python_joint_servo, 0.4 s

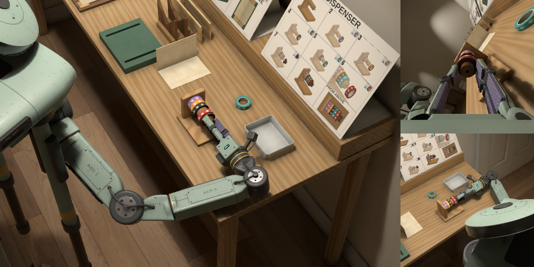R joints 105 65 -70 72 -28 106 -22, 528 -356 75, 40 92 0, 48 -21 -85, 37. Torso joints 540. Base. Camera -532 -1113 1571, 52 39 -76, 60 -80 -1
arm.servo_j([1.829, 1.126, -1.218, 1.258, -0.490, 1.850, -0.381])
arm.gripper.move(0.037)
torso.move(0.540)
base.move(0.000, 0.000, 0.000)

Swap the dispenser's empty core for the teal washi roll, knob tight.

arm.servo_j([1.860, 1.238, -1.393, 1.255, -0.355, 1.803, 0.204])
arm.gripper.move(0.018)
